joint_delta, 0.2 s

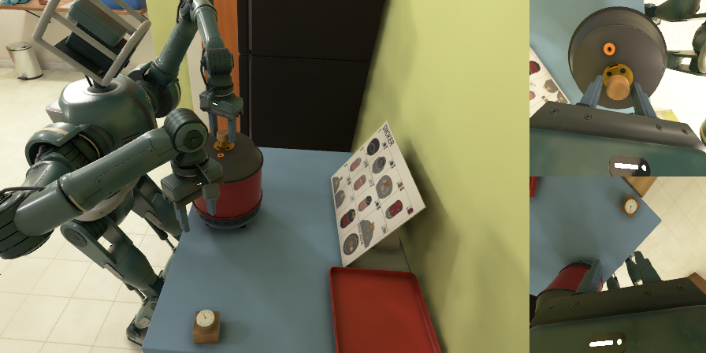R joints 122 57 -95 100 -69 108 -105, 422 -293 304, 0 0 -100, -50 -87 0, 58. L joints 150 11 -124 99 -31 75 133, 366 21 309, 0 1 -100, -95 30 0, 50. Torso joints 344. Base. Camera 660 -734 803, -17 76 -62, 97 24 2

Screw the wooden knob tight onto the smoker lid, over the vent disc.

L500500500500500500500462 B500500500
